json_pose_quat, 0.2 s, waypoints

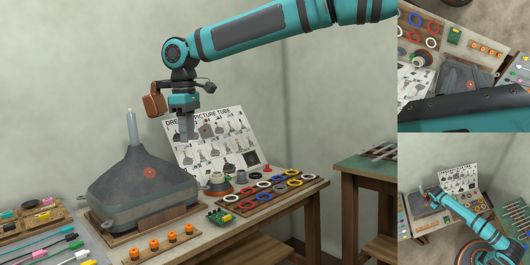R 544 353 259, -1 5 -100, -67 74 4, 36. Camera -206 680 433, 88 -43 -20, -45 -89 -10
{"arm": {"position": [0.544, 0.353, 0.259], "rotation": [0.004, -0.361, 0.932, 0.023], "gripper": 0.036}}

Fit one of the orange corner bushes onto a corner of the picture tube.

{"arm": {"position": [0.533, 0.363, 0.219], "rotation": [0.009, -0.453, 0.891, 0.030]}}
